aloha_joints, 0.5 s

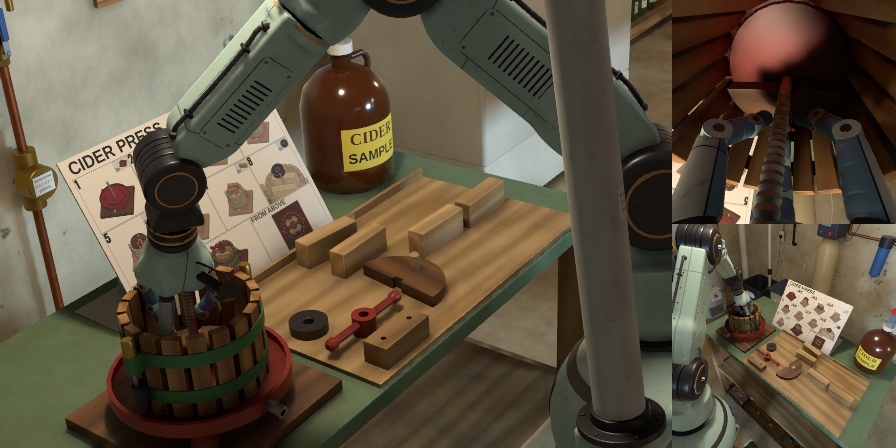R joints -38 32 95 -28 40 -4, 468 301 127, 25 -9 -96, 47 88 5, 30, tips 0 -23 147, 20 11 147, -20 11 146. Torso joints 270. Base. Camera -475 1050 865, 58 -67 -46, -78 -62 -8
[-0.656, 0.565, 1.662, -0.489, 0.705, -0.067, 0.21, 0.000, -0.023, 0.147, 0.020, 0.011, 0.147, -0.020, 0.011, 0.146, 0.270, 0.000, 0.000, 0.000]

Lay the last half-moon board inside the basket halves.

[-0.663, 0.498, 1.636, -0.447, 0.792, -0.120, 0.21, 0.000, -0.023, 0.147, 0.020, 0.010, 0.146, -0.020, 0.011, 0.147, 0.270, 0.000, 0.000, 0.000]
